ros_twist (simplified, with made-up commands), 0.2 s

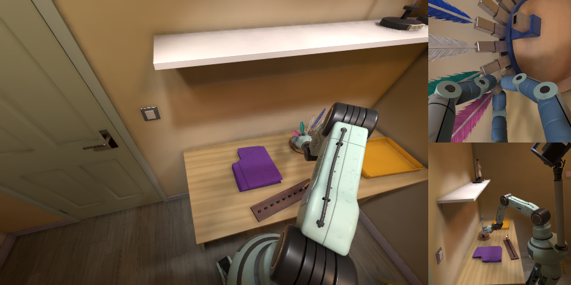R 445 -576 109, 70 -54 -48, -29 40 -87, 9, tips 0 -13 146, 10 5 145, -12 6 145. Base. Camera 42 179 834, 60 -26 -76, -40 -92 0

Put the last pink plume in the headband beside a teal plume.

twist: {linear: {x: -0.001, y: -0.011, z: -0.013}, angular: {x: 0.02, y: 0.03, z: -0.04}}
gripper: {position: 0.000}
thumb: {thumb_x: 0.000, thumb_y: 0.000, thumb_z: 0.000}
index: {index_x: 0.000, index_y: 0.000, index_z: 0.000}
middle: {middle_x: 0.000, middle_y: 0.000, middle_z: 0.000}
cmd_vel: {linear: {x: 0.000, y: 0.000}, angular: {z: 0.00}}
